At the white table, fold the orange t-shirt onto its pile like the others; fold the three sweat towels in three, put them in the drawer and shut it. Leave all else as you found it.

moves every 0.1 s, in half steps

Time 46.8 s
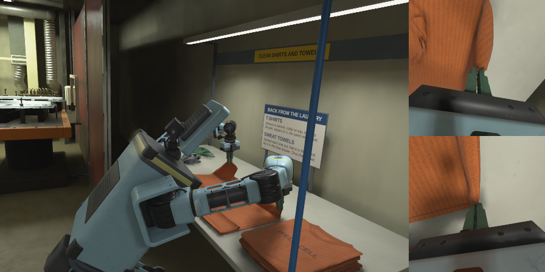C511 R594640544513599508586484549004e556585470 L545619648507600504586492550004e465580656

R496498497 L483494492500500498500
hold
hold
R500500500 L502500500
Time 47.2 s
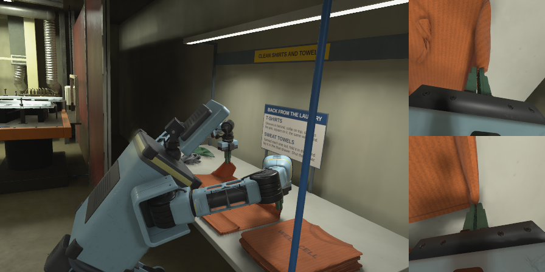C511 R594640544515599509585483549004e556584468 L543618647508600504586491550004e463580657

hold
B493499500
B479497500
B464494500
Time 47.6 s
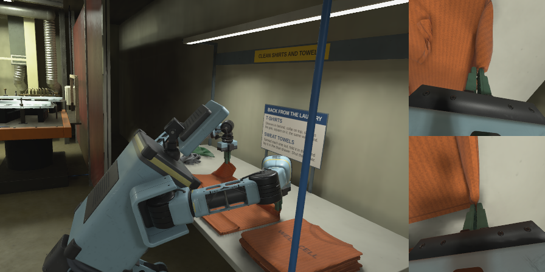C511 R591641543514599508585484549004e553584467 L541619646507600504586492550004e460580655

B454492500
B453492500
B463494500
B479497500
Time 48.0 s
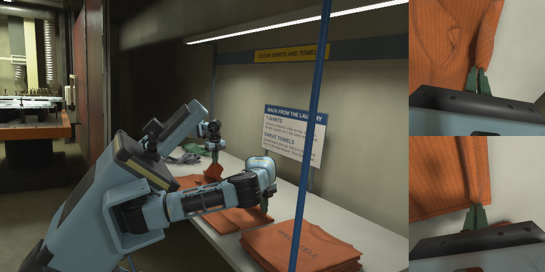C511 R574639534515598509585482549004e536584458 L524618637508600504586491550004e444580647

hold
hold
hold
hold
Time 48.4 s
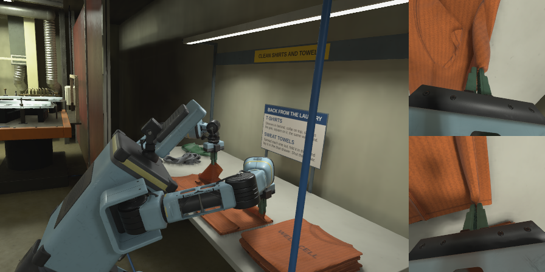C511 R573640533515599509585483549004e535584457 L522619636507600504586492550004e442580646

hold
hold
hold
hold
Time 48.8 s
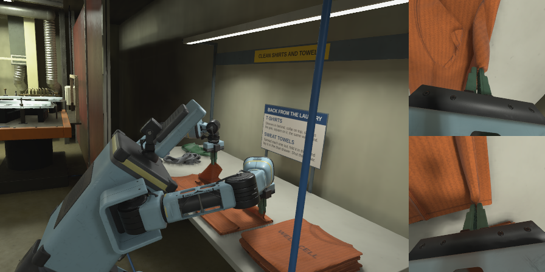C511 R572640533515599509585483549004e535584457 L522618636507600504586492550004e442580646

hold
hold
hold
hold
